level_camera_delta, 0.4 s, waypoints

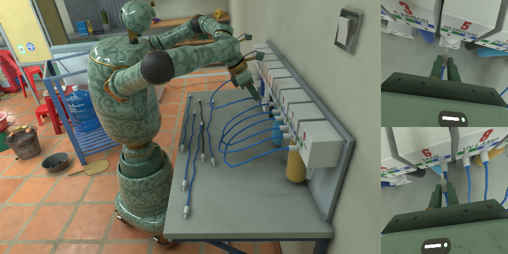R 204 413 834, 50 87 -5, -8 -1 -100, 14. L 219 416 1082, 49 87 -2, -5 1 -100, 14. Base. Camera 664, -6 53 85, 99 11 0

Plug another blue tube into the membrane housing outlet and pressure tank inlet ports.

R508509522500497500486 L507507471500502500486 B500500500
